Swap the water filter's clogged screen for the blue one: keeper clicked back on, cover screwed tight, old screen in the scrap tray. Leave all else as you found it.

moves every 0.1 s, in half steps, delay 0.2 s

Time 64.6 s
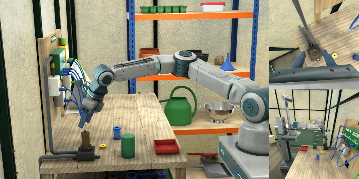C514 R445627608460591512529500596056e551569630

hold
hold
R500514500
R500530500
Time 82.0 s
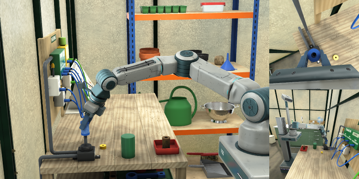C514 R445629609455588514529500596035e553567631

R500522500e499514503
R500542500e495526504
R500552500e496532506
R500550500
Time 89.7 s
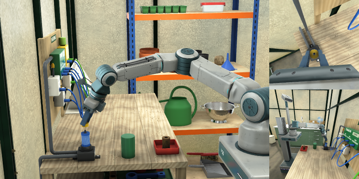C514 R445626608456589514529500596027e553566631

hold
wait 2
R499502498
R499504498
R500508500
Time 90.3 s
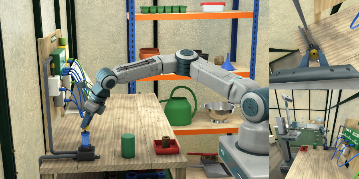C514 R445628608456589513529500596027e553566631

R500510500
R500512500
R500510500
R500506500
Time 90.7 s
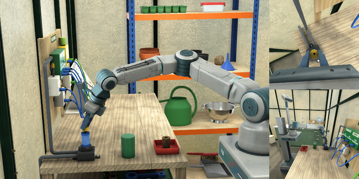C514 R445629608456589513529500596027e553567631

hold
hold
R500508500
R500516500
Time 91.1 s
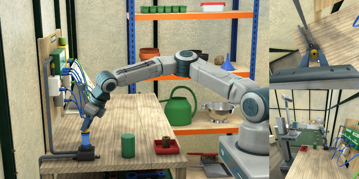C514 R445631608456589513529500596027e553567631

R500518500e500516504
R500522500
R500526500
R500530500
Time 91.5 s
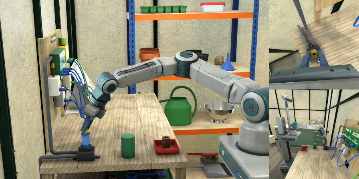C514 R445632608455588514529500596027e553569632

hold
R500528500
R500520500
R500510500
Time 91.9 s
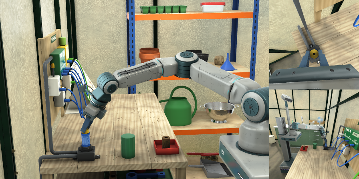C514 R445632608455588514529500596027e553569632

R500504500
R500498500
R500496500
hold
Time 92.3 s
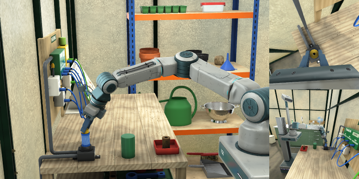C514 R445632608456589514529500596027e553568631

hold
R500500500
hold
R500500500500500500500
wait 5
R500500500500500500521
hold
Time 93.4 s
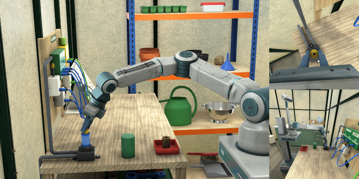C514 R445632608456589514529500596027e553568631

hold
hold
R500494500
R502474499
R508454499499500496500
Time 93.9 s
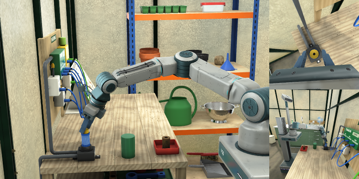C514 R445632608456589514529500596048e553568631

R532448500496504491500e516472502
R561460502493508483500e530470510
R589476503491510478500e544470519
R607490503488512475500e553474524
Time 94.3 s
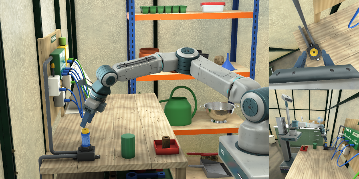C514 R448624608459590513530500595048e554564631

R615502502488512475500e558480527
R617514501489512472538e555488525
R614526500489512472500e553494524
R605536499490512474500e546504525
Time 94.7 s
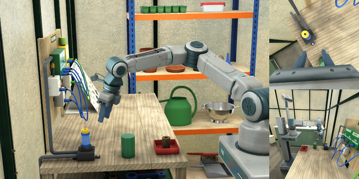C514 R471621609477597508539501592049e568557637

R586546500489512477500
R563552501490510480500
R534550499494506485500
R515540500
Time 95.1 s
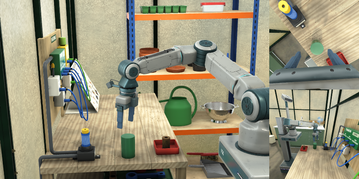C514 R491629609495600502546501589086e575559641

R504522499499502496500
hold
hold
R498502501500500500494
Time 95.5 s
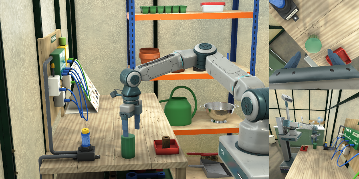C514 R494636609500600500548500587086e575561642

R490518506
R480536510
R478548509e479534502
R485550506e484536504
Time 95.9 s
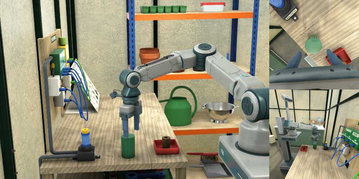C514 R494637610500600500548500587080e574562642

R491542506e491528504
R496530501e494516502
R499516498
hold
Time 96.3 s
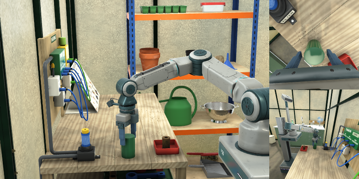C514 R490648611500600500549500587080e570570642

hold
R501500502500500500460
R500500500500500500460
R500500500500500500460
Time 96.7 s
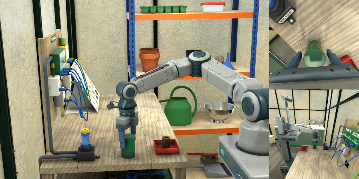C514 R490649611500600500549500587080e570570642

R500500500500500500490
R500500500500500500490
R500500500500500500490
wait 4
R498470501500506500500
R496440500501512502500
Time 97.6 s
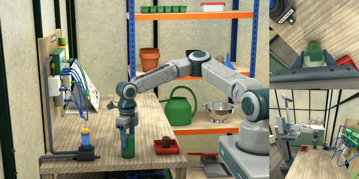C514 R490649611500600500548500587057e570570642

R482410498501520502500e496456484
R464400497500524500500e482456475
R443402497500528500500e461464466
R429410494500528500500
